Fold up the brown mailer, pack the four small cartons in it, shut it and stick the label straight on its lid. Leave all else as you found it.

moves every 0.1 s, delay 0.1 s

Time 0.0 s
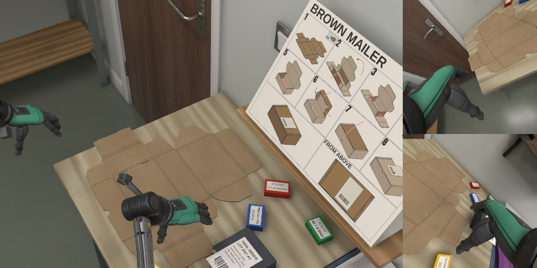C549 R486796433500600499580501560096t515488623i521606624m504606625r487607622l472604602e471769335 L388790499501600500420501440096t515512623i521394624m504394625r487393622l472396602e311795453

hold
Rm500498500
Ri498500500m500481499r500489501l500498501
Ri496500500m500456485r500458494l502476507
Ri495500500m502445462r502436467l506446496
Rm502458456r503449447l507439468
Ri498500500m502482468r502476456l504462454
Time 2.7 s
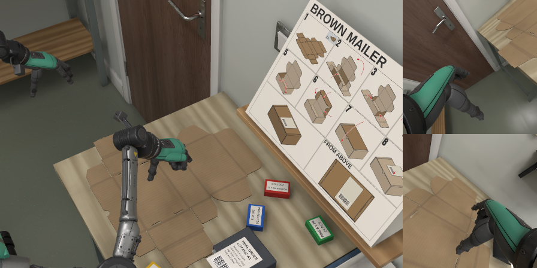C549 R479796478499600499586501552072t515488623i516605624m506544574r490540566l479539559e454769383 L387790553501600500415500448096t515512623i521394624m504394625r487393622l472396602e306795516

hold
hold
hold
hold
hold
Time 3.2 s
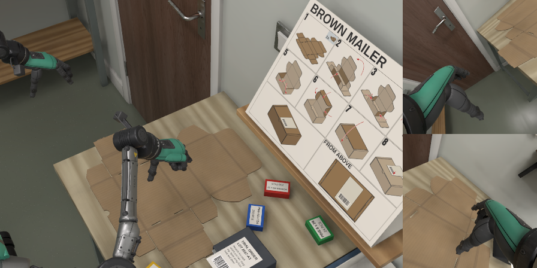C549 R479796478499600499586501552072t515488623i516605624m506544574r490540566l479539559e454769383 L387790553501600500415501448096t515512623i521394624m504394625r487393622l472396602e306795516

hold
hold
R493503499t500505501i500496501 L512500486496495501500t500495501i500505501m500505500r500505500l500503502
R486507498t500510501i500490501 L525501471492491501500t500490501i500510501m500511500r500511500l500508504
R483510497t500512501i500489501 L532501464490488501500t500489501i500512501m500512500r500512500l500509504e519493514
R483510497501500499500t500511500i499487497r500501500 L533502465490488501500t500488500i500512500m500512500r500512500l501508504e517487518
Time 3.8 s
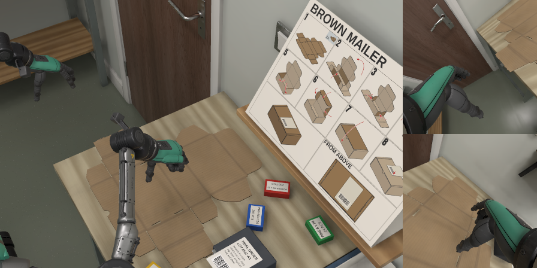C549 R476797478500600499586501552064t515493624i516600625m506544574r490540566l479539559e454770382 L392790548500600495418497443093t515507624i521400625m504399625r488398622l472399604e309794517

R482509497t500511494i499487488 L532503468490488501500t500488500i500511500m500512500r500512500l501506503e517482520
R482509497t500512487i501486483 L533504470490489501500t500488500i500511500m500512500r500512500l500509503e521483518
R483508497t500511483i501489486 L533504472490489501500t500487500i500511500m500512500r500512500l500511502e525485516
R483509497t501509487i502490493 L534505473490489501500t500488500i500512500m500512500r500512500l500512500e529489512
R483510497500500499500t501511493i500497498 L535506474490489501500t500490500i500512500m500512500r500512500e533495506
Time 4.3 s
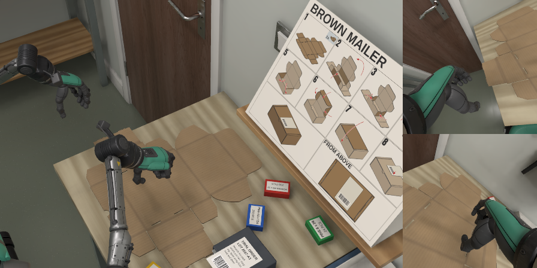C549 R467802476501600500586499552033t516512613i516578609m506544574r490540566l479539559e452774380 L409792531500597477432484429055t515489624i521418626m504418625r488418622l473415611e320786526

R482509498t500504498i500495500 L535505475491489501500t500491500i500505500m500505500r500505500e535497503
R482509497t500505499i500497500 L535506477491489501500t500498500i500505500m500505500r500505500l499505499e537501498
R482509497t500502500 L535506478491489501500t500497500l500505500e535500496
R483509498 L535506479491490500500t500497499i500504499m500502499l500505500e533498495
R483509498501500500500t500499500i500498499 L535506481492490500500t501484497i500509498m500504499e532500492
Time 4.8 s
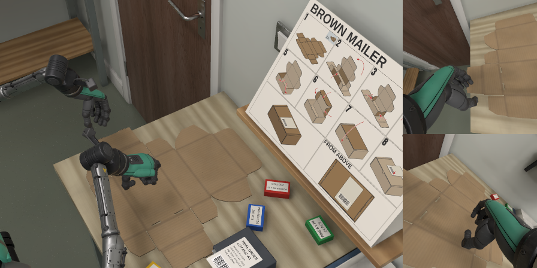C549 R457807475502600501586498552020t516522606i517571608m506544574r490540566l479539559e451778379 L429795517504592460449468420032t515478624i521430626m504430625r488430622l472426609e342784527

R482510497t500506498i501492497m500500498r500500498l500501498 L535508482492490501500t500498500i500501500m500501500e533504488
R483509497500500499500t500501500i500499500m501500500r500500499l500501500 L535507482491490501500t501491498i500504499m500503500
R482509497i500502501m500500501r500499500l500500501 L534508483491490500500t499507502i500495501m500498501
R482509498r500500501 L534507485492490500500
R482509497501500499500 L534508486492490501500t499507501
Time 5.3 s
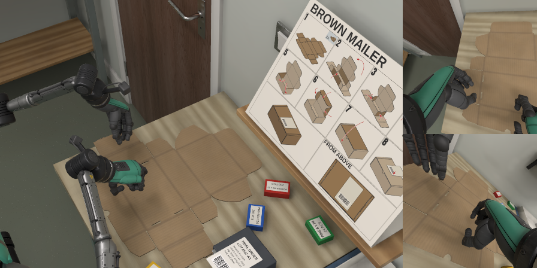C549 R449811473503600501586497552016t516524606i517568607m506544574r490540565l479539559e449781379 L446798508510585449462456419020t516469623i521435624m504433625r488430622l472428609e355786521

R483509497 L535508487492491501500t500503500
R483509497 L537510489492491500500
R483509498 L539510493492490500500
R482509498500499500500 L540511496492490501500e528487485
R482510497 L541512498493490501500e528479489
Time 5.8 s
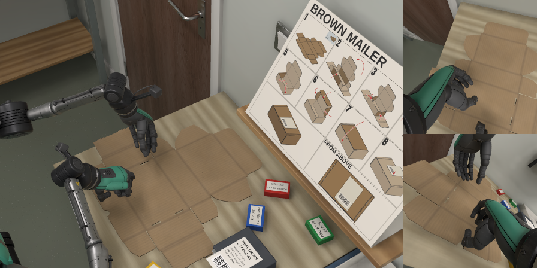C549 R441816472504600502586496552018t516523606i517570607m506544575r490540566l479539560e447784379 L465803502518577439476443421030t515475624i521431625m504430626r488430622l472428609e370784512

R483509497500500499500 L543512500493491500500e529476486
R484508498 L541511502493491500500
R489505498 L526507501496494500500
hold
R499500500
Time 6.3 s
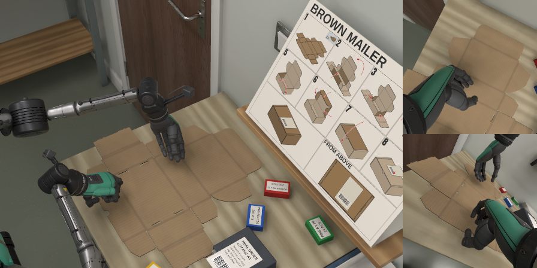C549 R433820471505600502585495552018t516523606i517570607m506544575r490540566l479539560e444788380 L484808501525570433488433427030t515475624i521431625m504430626r488430622l472428609e385773504

hold
L500500501
hold
R500503500 L499507500
R500509500 L498520499
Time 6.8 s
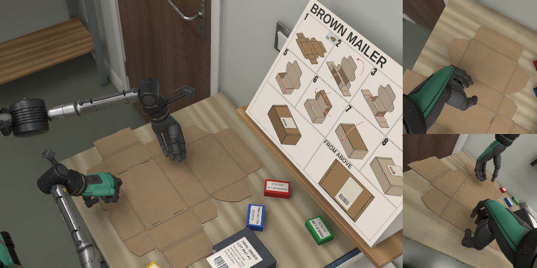C549 R433820471505600502585495552018t516523606i517570607m506544575r490540566l479539560e444788380 L485809501526570433489434426030t515475624i521431625m504430626r488430622l472428609e385773504

R500514500e500501497 L497528500
R500514500 L498526500
R500511500501500500500 L500518500
R500509500 L500517498
R501508500 L500517497m499494501r499494501
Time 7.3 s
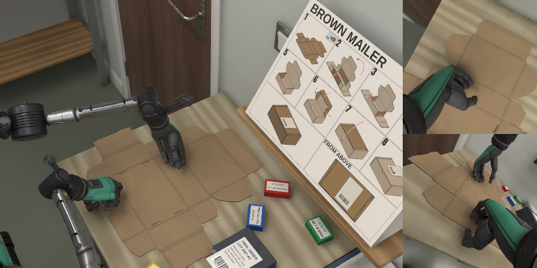C549 R432826471505600503585494552018t516523606i517570607m506544575r490540566l479539560e444789378 L484817502527570434488435425027t515475624i521431625m505436624r488436620l472428609e384776503

Lm499492502r499492502
Ri499501501 L500516497m499490503r499490502
Lm499489503r499489503
Rt501500501 Lm498487504r498487503
R504503501500500499500i499501502 L500515497m498486504r498486503
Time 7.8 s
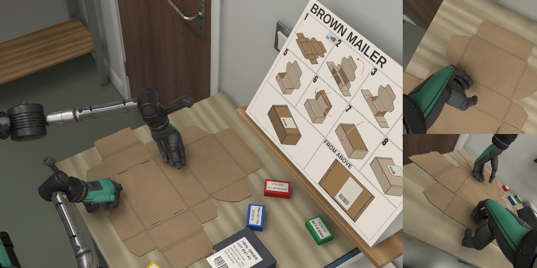C549 R432827471505600504585494552018t516524606i517570607m506544575r490540566l479539560e443789378 L484817502526572435488436424026t515476624i521431625m505437623r488437620l472428609e384776503

R506500502502500496500t501499501 Lm498485504r498485503
R509499504503500494500 L500515498m498485503r498485503
R511500506 Lm498484503r498484502
R509499505501500498500i500500499 Lm498484503
R508496504502500496500 Lm498484503r499484502
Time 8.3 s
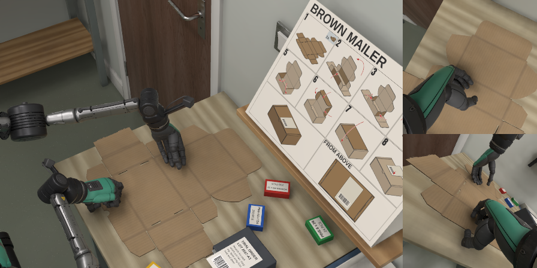C549 R434826472510599507584488552021t517521607i517571609m506544575r490540566l479539560e444789378 L484817501526572435488436424028t515476624i521431625m504433625r487433621l472428609e384776503

R507491504504500493500t500503499
R507487504507501490500t500504498 Lm498485503r499484503
R509483505509501487500t500506497 Lm498484503
R511481506510501484500t500508496e504494501 Lr499484503
R515480509510501482500t500509495e505492502 Lr499484502
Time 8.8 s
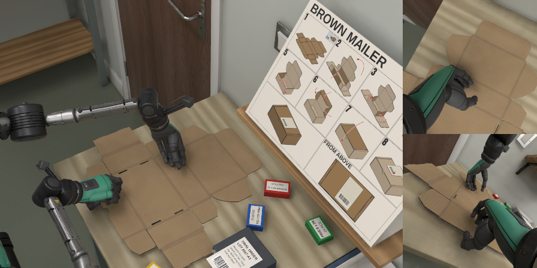C549 R435821472523596515582472550025t517518609i517571608m506544575r490540566l479539560e444788377 L484817501526572435488436424029t515476624i521431625m504432625r488432621l472428609e384776503

R520480511511501481500t500511495e505493502 L499518500r498484502
R512487506t500511495e503497501 Lr497486502
R494499495499500501500t501512496e499502499 L497520498496499502500m497490502r497488502
R483516489493500511500e495507498 Lm497491502
R482532490492500514500t500501501e492511496 Lm497491502r496488503
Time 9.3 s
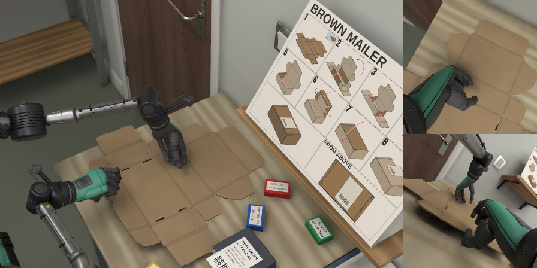C549 R437813473541587525575451546016t517526603i517571608m506544575r490540566l479539560e445787378 L485816502527571435487436424031t515476624i521431625m504428626r489429621l472428609e384776503

R495532498494500510500t500495503 Lm498491502
R513517508498500503500t500494503 Lm498492502
R524499515502500496500t500496502 Lr496487503
R526488516506500491500
R523478514507500489500t500499501e507490504 Lm497492502r495487503
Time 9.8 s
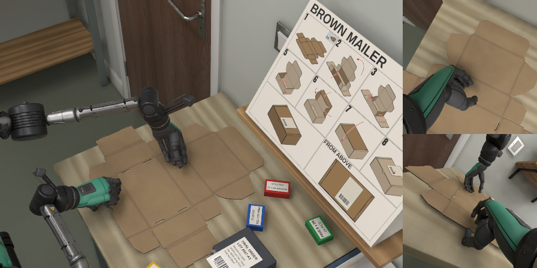C549 R436823473532593519579463549018t517524606i517571608m506544575r490540566l479539560e444789377 L485816502527571436487436424031t515476624i521431625m504429626r488430622l472428609e384776503

R521469512505500492500e509487505 Lm497492501
R520461512503500496500e510484507 Lm498493501
R521457513e510483508 Lm498493501r495487502
R524455515499500502500e511481511
R530456518496500505500e511479514 Lm498493501
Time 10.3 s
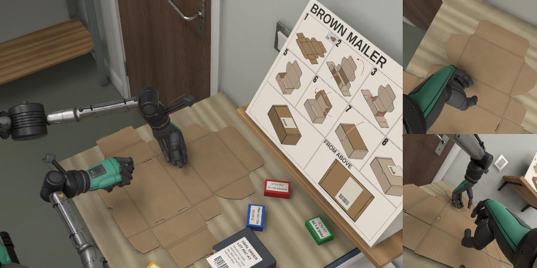C549 R447806480542587526574451545019t517523606i517571608m506544575r490540566l479539560e448782380 L485816502527571435487436424030t515476624i521431625m504430626r488431622l472428609e384775503

R537460522495500508500e509477517
R543466526494500510500e507476520
R536476522495500509500e505481518 Lm498494502r495486502
R519489512
Lr496485502
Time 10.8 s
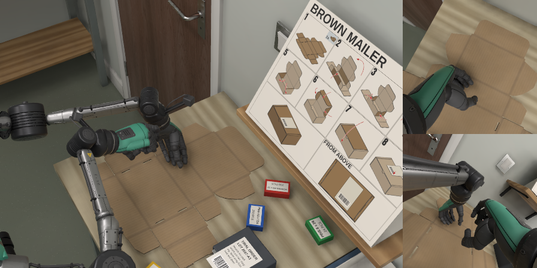C549 R465787491529594517580466549019t517523606i517571608m506544575r490540566l479539560e452771389 L485816502527571435487436424030t515476624i521431625m504430625r487431621l472428609e384776503

R502501501
hold
R491504495
R472506483500500501500 Lm499495502
R459511474 Lr497484503
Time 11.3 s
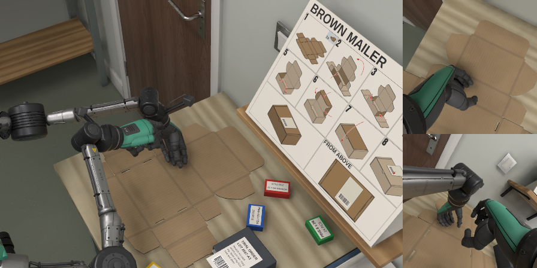C549 R462788490530594518580465549019t517523606i517571608m506544575r490540566l479539560e452772388 L485816502527571436487436424030t515476624i521431625m504430626r487431621l472428609e384776503

R457515472499500502500e497511488
R461520476e496511490
R467523480498500502500e495512492 Lm498495501
R471529482498500503500e494515493 Lm498496501r496484502
R475535484498500503500e493516492
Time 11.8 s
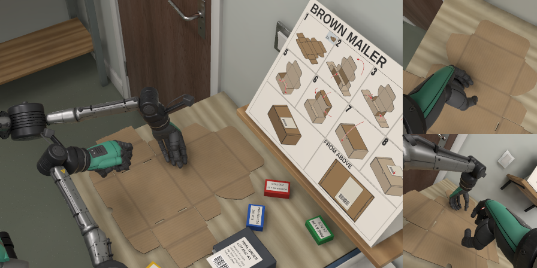C549 R444795478528594518581467549019t517523606i517571608m506544575r490540566l479539560e450777383 L485816502527571435487436424030t515476624i521431625m504430626r487431622l472428609e384776503

R479543487497500503500e491518490 Lm498496501r496483502
R483550490497500504500e489518489
R488543493e491514490
R495524497 Lm498496500
Lr496482502
